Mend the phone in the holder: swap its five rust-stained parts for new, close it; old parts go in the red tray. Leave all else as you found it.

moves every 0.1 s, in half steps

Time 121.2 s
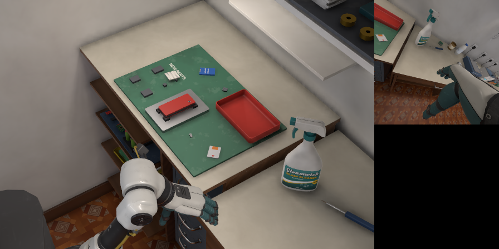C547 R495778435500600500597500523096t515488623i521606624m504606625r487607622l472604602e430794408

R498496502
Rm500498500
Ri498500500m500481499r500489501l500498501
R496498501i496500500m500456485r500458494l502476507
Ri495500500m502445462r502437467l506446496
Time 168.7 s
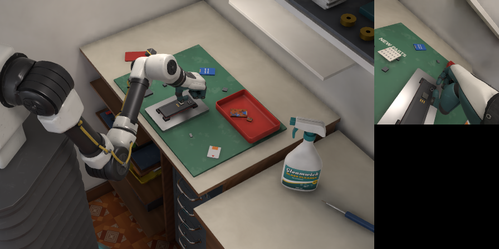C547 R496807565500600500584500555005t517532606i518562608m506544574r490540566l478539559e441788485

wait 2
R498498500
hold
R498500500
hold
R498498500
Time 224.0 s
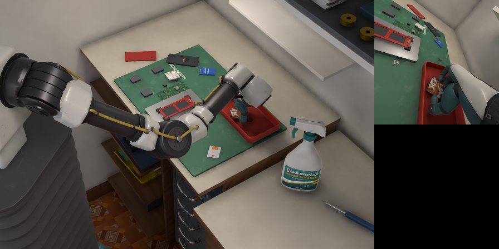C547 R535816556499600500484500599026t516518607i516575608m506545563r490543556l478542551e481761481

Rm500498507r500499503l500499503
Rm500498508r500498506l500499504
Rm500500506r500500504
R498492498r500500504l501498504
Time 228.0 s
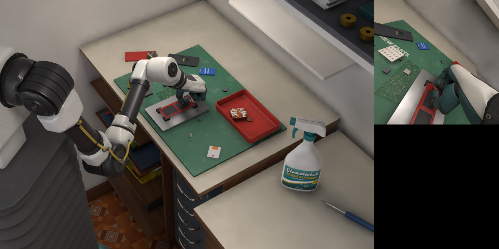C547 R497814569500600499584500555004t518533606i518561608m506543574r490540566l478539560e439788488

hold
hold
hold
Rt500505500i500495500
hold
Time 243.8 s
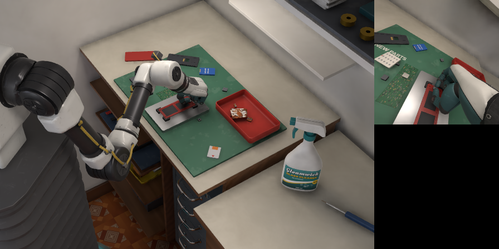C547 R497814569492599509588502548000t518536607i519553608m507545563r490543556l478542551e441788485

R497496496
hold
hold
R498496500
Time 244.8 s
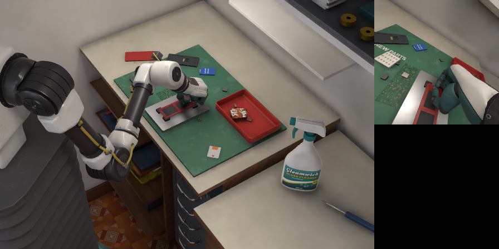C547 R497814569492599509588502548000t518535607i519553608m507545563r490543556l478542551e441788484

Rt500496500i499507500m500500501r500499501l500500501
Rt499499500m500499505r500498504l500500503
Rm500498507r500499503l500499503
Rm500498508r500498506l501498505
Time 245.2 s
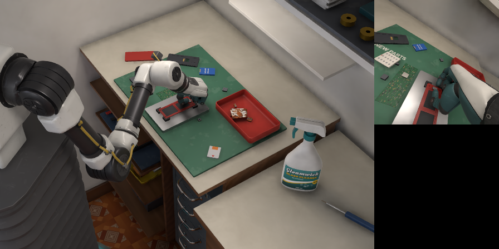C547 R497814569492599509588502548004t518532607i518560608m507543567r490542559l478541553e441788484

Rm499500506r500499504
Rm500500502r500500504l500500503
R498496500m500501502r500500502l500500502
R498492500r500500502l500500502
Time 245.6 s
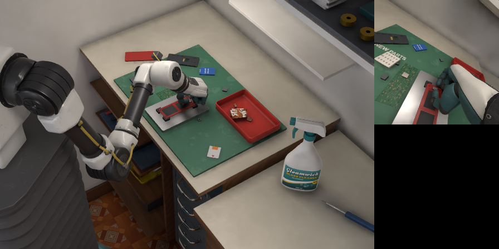C547 R497814569492599509588502548004t518533607i518561608m506543572r490541563l478540557e441788484

R498484500r500500502
R498476500m500500501r500500502
R498476500
R498484500
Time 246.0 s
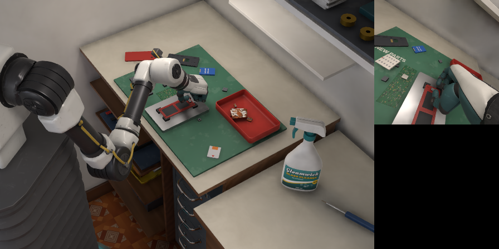C547 R497811569492599510588502548004t518533607i518561608m507543574r490541566l478540559e442787485

hold
Rl501499501
hold
R497496496500502500500t500494500i499506500
R503492479500510500500t499487500i498515500
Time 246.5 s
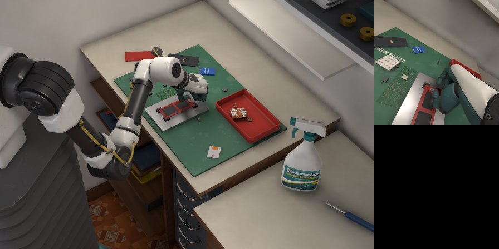C547 R497810568492599509588502547008t518530607i518564608m507543574r490541566l479539560e442787485

R510488458498520498500t499487500
R521486432495534497500
R528486411493544497500
R532492399493550497500
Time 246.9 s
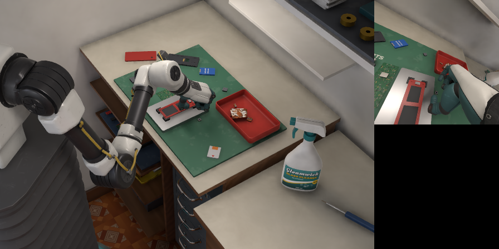C547 R502808555496600508597502526025t517519607i516576608m507543574r490541566l479539560e445787478

R534496396493550497500
R534504396492552497500
R532508399492550499500
R529514403492548499500
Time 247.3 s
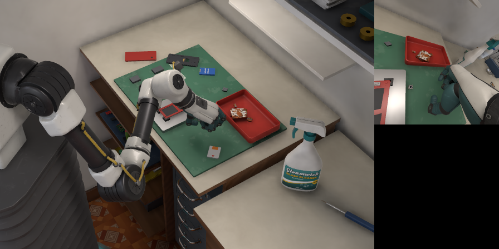C547 R508810535499600505600501493025t517519607i516576608m507543574r490541566l479539560e452784465

R528518409492546499500
R524518426494538499500
R518514443494530501500
R513512460496520501500
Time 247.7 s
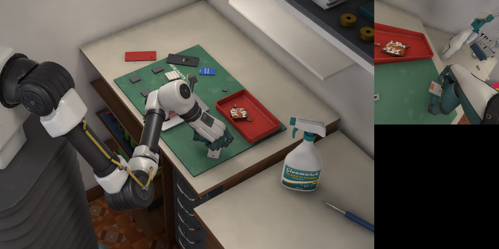C547 R513813521500600501595500469025t517519607i516576608m507543574r490541566l479539560e458779455

R508508473496514501500
R504504485498508500500
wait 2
R498498502
hold
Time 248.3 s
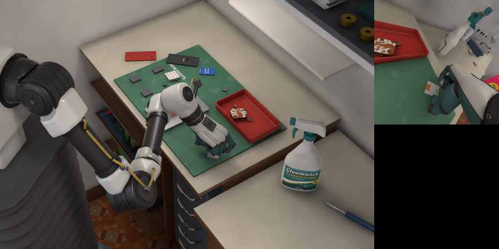C547 R514815518500600500594500465025t517519607i516576608m507543574r490541566l479539560e460777453

R498502502
R498512500
R498518500
R498520500
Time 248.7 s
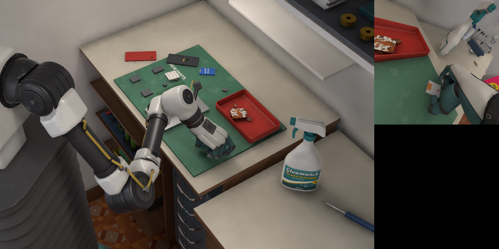C547 R514817518500600500594500465025t517519607i516576608m507543574r490541566l479539560e459778453

R498516502
R498512502
hold
hold
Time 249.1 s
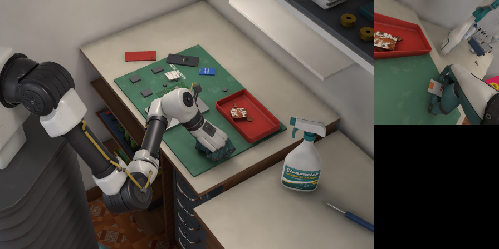C547 R514819518500600500594500465025t517519607i516575608m507543574r490541566l479539560e457779453

hold
hold
hold
R498500502
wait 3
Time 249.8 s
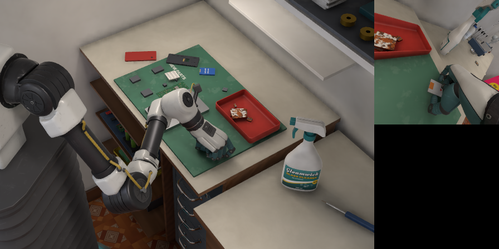C547 R514820518500600500594500465025t517519607i516575607m507543574r490541566l479539560e457779453

hold
Rt500505499i500495500
hold
Rt500504500
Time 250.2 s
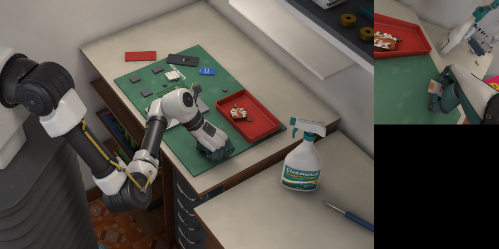C547 R514820518500600500594500465020t517522606i517573607m507543574r490541566l479539560e457779453

Ri500495500
hold
Rt501502500i501495500
Rt500500499i500499499l500500499
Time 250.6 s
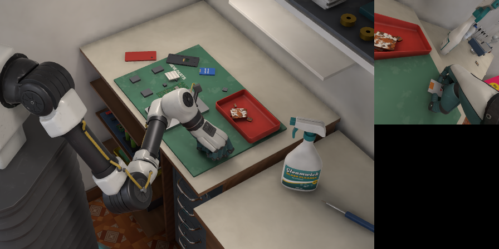C547 R514820518500600500594500465018t517523607i517570608m507543574r490541566l479539560e457779453

Rt500502499i500497499m500500498r500500498l500501498
R498498502m500500497r500500497l500500497
R498494502t500504499i500496499m500500497r500500497l501500497
R498490502m500500497r500500497l500500497
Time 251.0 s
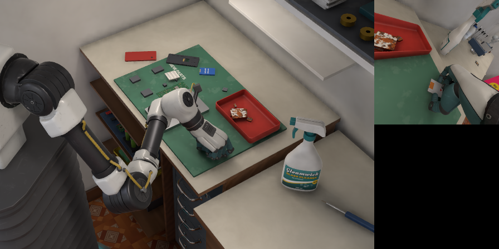C547 R514819518500600500594500465017t517524606i517569607m507543571r490541563l479539557e457779453

R498484502t500504499i501495499m500500497r500500497
R500478502t500505499m500500497r500500497l500501498
R500474502i501494498m500500497r500501497l501501498
R498476500t500507498i501493497m500500497l501501498
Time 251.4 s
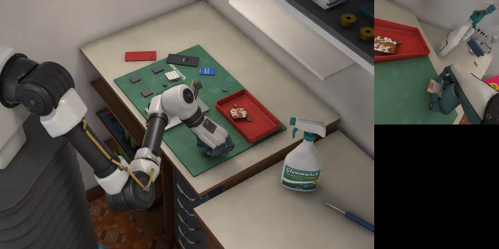C547 R514816518500600500594500465017t517524607i517569608m507543567r490541559l479540554e459778453

hold
Rm500501498r500501498l500501498
hold
hold
R489490522500472500500m500501498r499501498l500501499
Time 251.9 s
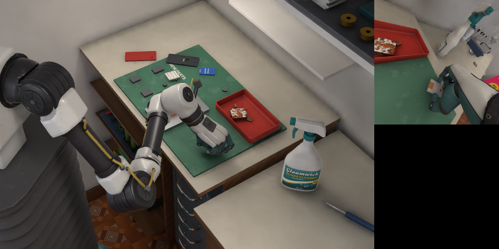C547 R514815518500600500594500465018t517524607i517569608m507544565r490542557l479541552e460777453

R479484539500444500500
R471480555500424498500
R469482555500420498500
R470482559500416500500
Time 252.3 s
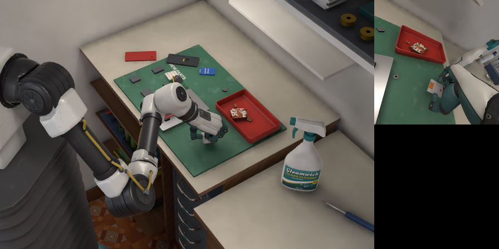C547 R509812528500600500599500513018t517524607i517569608m507545563r490543556l478542551e459776449

R470486557500416500500
R470488559500416500500
R468490559502416502500
R470492561502416502500
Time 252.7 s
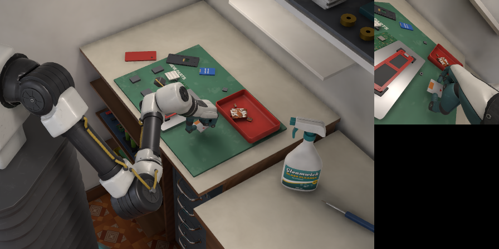C547 R505810537500600499582500558018t517524607i517569608m507545563r490543556l478542551e464772445

R470494559502416502500
R470496559500416500500
R470498559500416500500
R470500561500416500500
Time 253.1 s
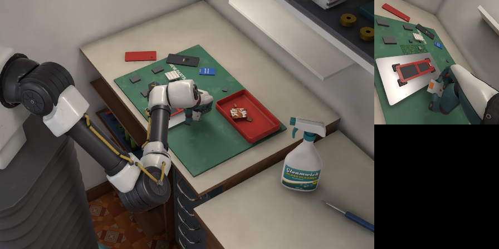C547 R499810548501600499539500592018t517524607i517569608m507545563r490543556l478542551e469769449

R470502561500416502500
R470502559500416502500
R470502557500418502500
R471500553502424500500
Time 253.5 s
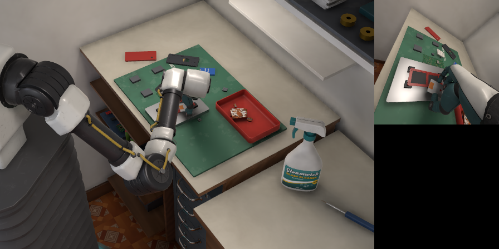C547 R493811560500600499479501598018t517524607i517569608m507545563r490543556l478542551e470772463

R476500546502436500500
R482504531502454500500
R488508518500472500500
R493508507500486500500
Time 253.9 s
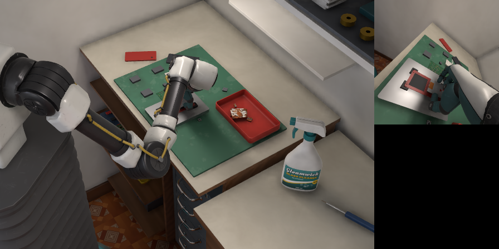C547 R490812566500600500453500588018t517524607i517569608m507545563r490543556l478542551e468775476

hold
hold
hold
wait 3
R498496498
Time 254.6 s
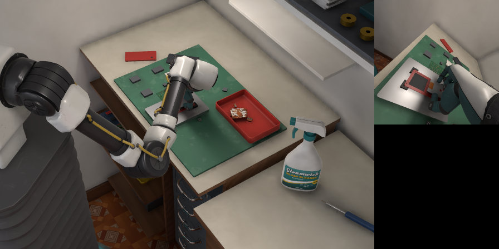C547 R490813566500600500452500588018t517524607i517569608m507545563r490543556l478542551e467775477

hold
hold
hold
R496500501495498505500
R496502501489498510500
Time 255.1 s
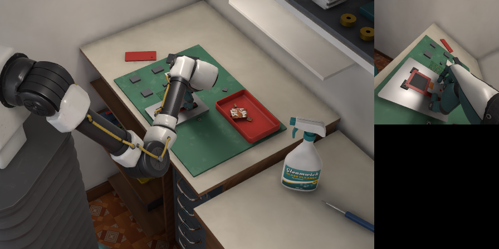C547 R490813566499600499452500588018t517524607i517569608m507545563r490543556l478542551e467775477

R498506502489500510500
R498508500
hold
R500500498
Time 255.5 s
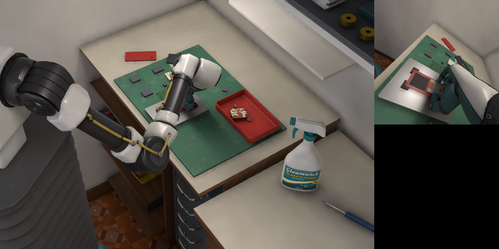C547 R490814566495600495452502587018t517524607i517569607m507545563r490543556l478542551e467775481

hold
R502500498
R504500497
hold
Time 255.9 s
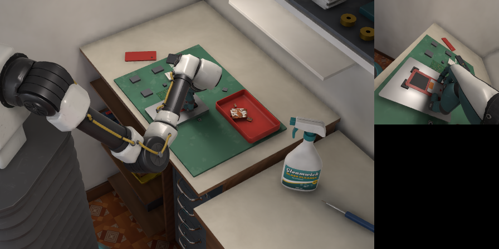C547 R490815566495600495452502587018t517524607i517569607m507545563r490543556l478542551e467775480

R500496500503500495500
R498496498505500493500
hold
hold
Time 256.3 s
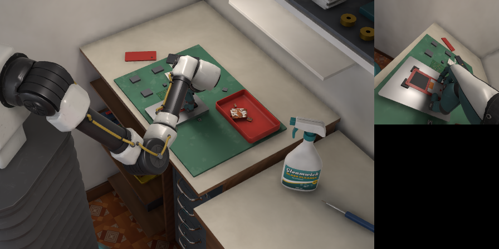C547 R491814566497600497451502587018t517524607i517569608m507545563r490543556l478542551e467775479

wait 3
Rt500503499i500496499
Rt500499500i500499500
Rt500498500i500502500
Rt500497500i500503500
hold
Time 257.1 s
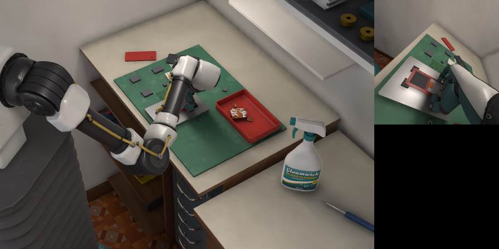C547 R491814565498600497452502587021t517522607i517571608m507545563r490543556l478542551e467775479

hold
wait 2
R496494501
R498492500
R498484500m500499503r500499502l500499501
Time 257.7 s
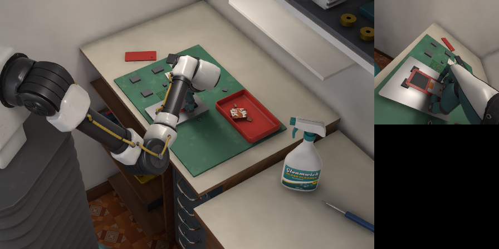C547 R491814565497600497452502587023t517521607i517572608m507545563r490543556l478542551e467775479

R498476500m500499507r501497503l501498505
R498476500m500498507r500498506l500499503
R498484500m500499507l501498506
Rm500500505r500500503
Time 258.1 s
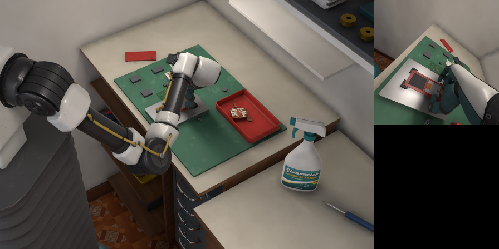C547 R491811566498600497452502587021t517521607i517572608m507543571r490540561l478540555e468774478

Rr500500502
Rr500500502l500500502
R496496503500504498500t499497500i499504500r500500502
R491490520501524496500r500500502
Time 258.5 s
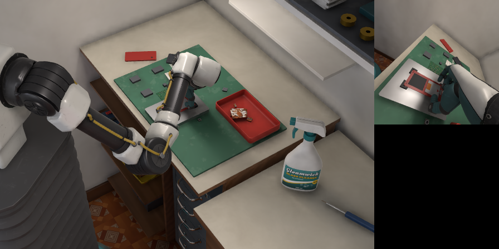C547 R491811566498600497452502588023t516520607i517573608m507544574r490540564l479539559e468774479

R486484540503550493500r500500502
R480482557503568493500t500499500
R479484564503576492500
R479490566501580490500
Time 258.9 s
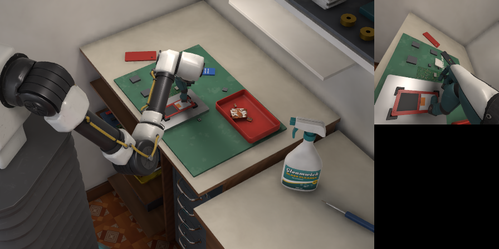C547 R488808575501600499488502599027t516518607i516576608m507544574r490540566l479539559e457781484

R481494567501582490500
R481498567499582490500
R481500567498582488500
R479506568494582489500
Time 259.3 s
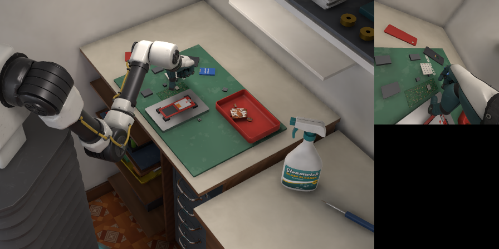C547 R486808586504600497535501594027t516518607i516576608m507544574r490540566l479539559e436785502

R479510566494582489500
R479514566493578491500
R480516561493574491500
R485512553495560493500
